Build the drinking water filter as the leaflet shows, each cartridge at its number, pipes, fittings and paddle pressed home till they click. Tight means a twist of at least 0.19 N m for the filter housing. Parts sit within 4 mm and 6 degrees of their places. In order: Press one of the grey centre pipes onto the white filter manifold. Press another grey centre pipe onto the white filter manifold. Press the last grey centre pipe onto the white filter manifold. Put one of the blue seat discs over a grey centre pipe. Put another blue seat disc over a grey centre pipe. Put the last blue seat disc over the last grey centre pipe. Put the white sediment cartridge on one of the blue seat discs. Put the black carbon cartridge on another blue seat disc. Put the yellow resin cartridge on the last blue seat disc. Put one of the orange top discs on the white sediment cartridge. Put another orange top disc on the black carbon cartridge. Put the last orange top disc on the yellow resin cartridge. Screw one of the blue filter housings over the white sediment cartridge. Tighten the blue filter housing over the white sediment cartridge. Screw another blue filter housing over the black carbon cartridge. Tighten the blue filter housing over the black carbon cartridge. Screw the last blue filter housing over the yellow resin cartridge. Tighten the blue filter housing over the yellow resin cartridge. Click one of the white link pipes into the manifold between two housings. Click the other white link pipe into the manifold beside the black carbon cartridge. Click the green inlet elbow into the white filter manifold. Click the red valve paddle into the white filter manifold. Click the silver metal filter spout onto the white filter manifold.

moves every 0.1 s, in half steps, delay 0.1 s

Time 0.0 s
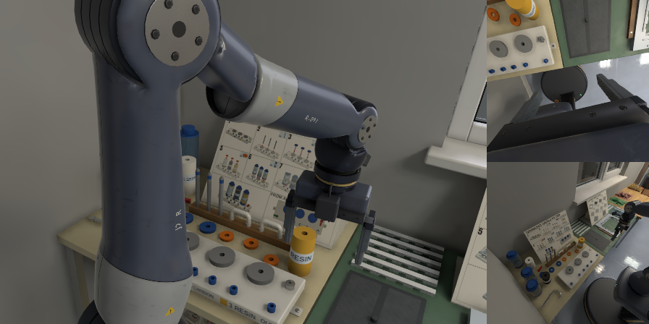C527 R538611385500600500592500460110e479514337

hold
B501504499
B503513496
B506526493
B509538490
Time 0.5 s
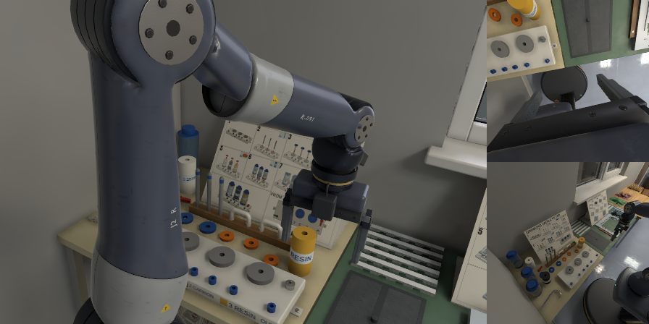C527 R535611387500600501591500459110e474514340

B511547488
B513555485
B514559484
B515560484
